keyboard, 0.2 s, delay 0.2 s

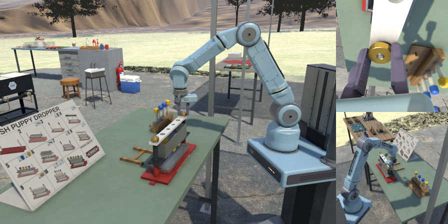R 51 412 1162, 0 100 0, -100 0 -5, 29. Camera 596, -1 33 94, 100 2 0

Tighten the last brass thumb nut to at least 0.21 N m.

> d3 w4 e21 x9
